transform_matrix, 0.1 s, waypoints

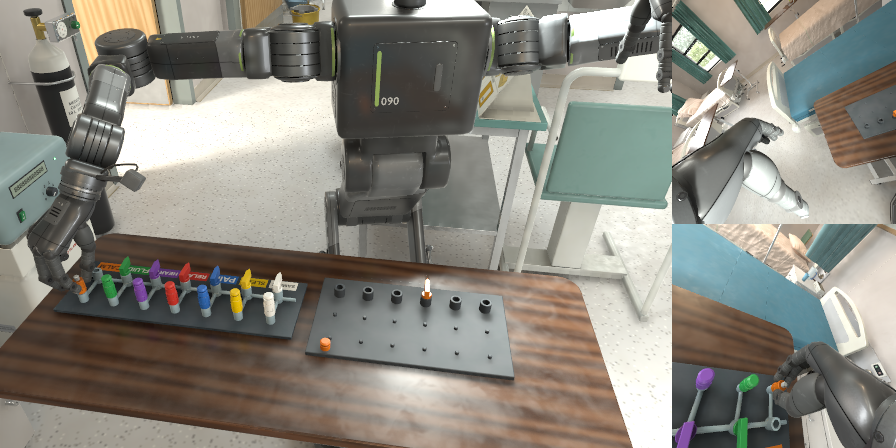R 381 -587 921, 0 0 -100, 79 -62 0, 7, tips 15 34 124, 24 57 125, 6 57 125, -10 41 64, -22 39 58. L 352 267 1226, 0 0 -100, -100 0 0, 96, tips 15 12 123, 21 -106 124, 4 -106 125, -13 -107 122, -28 -104 102. Base. Camera 1052 -239 1476, -82 8 -57, 9 100 0
right matrix: 0.619 0.785 -0.002 0.381 0.785 -0.619 0.004 -0.587 0.002 -0.004 -1.000 0.921; gripper: 0.007; thumb: 0.015 0.034 0.124; index: 0.024 0.057 0.125; middle: 0.006 0.057 0.125; ring: -0.010 0.041 0.064; little: -0.022 0.039 0.058
left matrix: 0.001 -1.000 0.000 0.352 -1.000 -0.001 0.001 0.267 -0.001 0.000 -1.000 1.226; gripper: 0.096; thumb: 0.015 0.012 0.123; index: 0.021 -0.106 0.124; middle: 0.004 -0.106 0.125; ring: -0.013 -0.107 0.122; little: -0.028 -0.104 0.102
base: 0.000 0.000 0.000

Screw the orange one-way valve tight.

right matrix: 0.980 0.201 -0.001 0.382 0.201 -0.980 -0.002 -0.588 -0.002 0.002 -1.000 0.921; gripper: 0.000; thumb: 0.017 0.055 0.117; index: 0.022 0.047 0.122; middle: 0.006 0.047 0.121; ring: -0.010 0.041 0.061; little: -0.020 0.040 0.056
left matrix: 0.001 -1.000 -0.001 0.352 -1.000 -0.001 0.000 0.267 0.000 0.001 -1.000 1.227
